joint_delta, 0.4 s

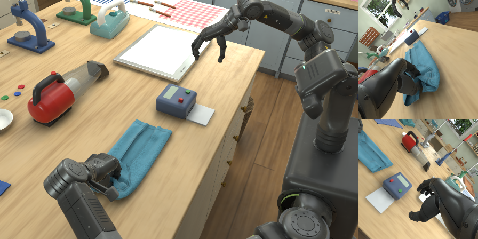R joints 149 67 -106 105 -78 78 -158, 481 -301 1072, 0 0 -100, 95 31 0, 65, tips 15 7 124, 21 87 126, 4 87 125, -12 88 122, -28 90 109. L joints 95 51 -76 79 128 -74 -63, 553 203 899, 1 -21 -98, -5 98 -22, 3, tips 16 -40 122, 21 -58 125, 4 -59 124, -13 -55 122, -28 -56 109. Torso joints 170. Camera 185 659 1649, 28 -70 -66, -90 -43 7

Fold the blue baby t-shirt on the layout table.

R500501500501500500500500t500500500i500500500m500500500r500500500l500500500 L529487504496492477536497t501485494i499511496m500505498r500501500l500501500
